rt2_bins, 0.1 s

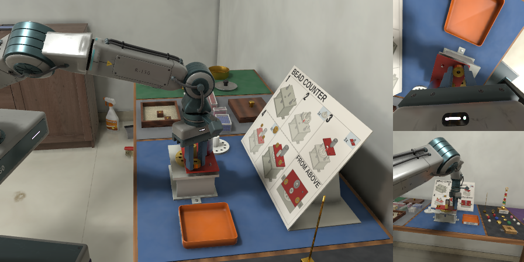R 716 -60 106, 0 0 -100, -75 -66 0, 26. Camera 799 -837 636, -9 87 -49, 99 12 2

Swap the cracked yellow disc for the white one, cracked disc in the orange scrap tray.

0 128 128 128 128 128 170 220
